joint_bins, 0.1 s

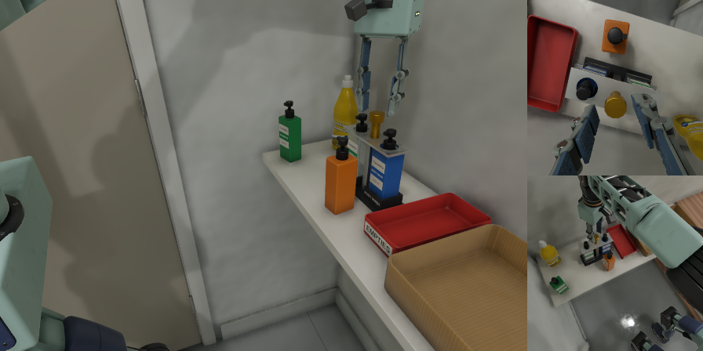R joints -26 59 -40 53 35 77 150, 677 102 207, 0 0 -100, -40 92 0, 46. Torso joints 352. Camera 213 -367 421, 36 79 -50, 89 -44 -6

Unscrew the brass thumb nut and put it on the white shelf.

128 129 128 129 128 126 128 85 128
